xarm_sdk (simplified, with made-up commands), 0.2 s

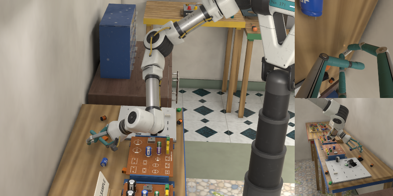R 571 -460 13, 18 -75 -63, 20 -60 77, 39, tips 0 46 164, 15 9 197, -14 2 196. Base. Camera 1498 844 1033, -61 -65 -45, -74 67 2
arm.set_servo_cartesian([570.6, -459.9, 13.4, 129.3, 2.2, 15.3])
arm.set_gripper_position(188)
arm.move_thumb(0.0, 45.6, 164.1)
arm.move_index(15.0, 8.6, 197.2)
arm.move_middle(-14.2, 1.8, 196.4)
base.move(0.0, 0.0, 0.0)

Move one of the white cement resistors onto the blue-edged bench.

arm.set_servo_cartesian([581.1, -460.6, 3.5, 124.8, 0.2, 15.2])
arm.set_gripper_position(115)
arm.move_thumb(0.0, 45.5, 163.3)
arm.move_index(-0.7, 2.6, 191.5)
arm.move_middle(0.7, 2.6, 192.2)
base.move(0.1, -0.1, 0.0)
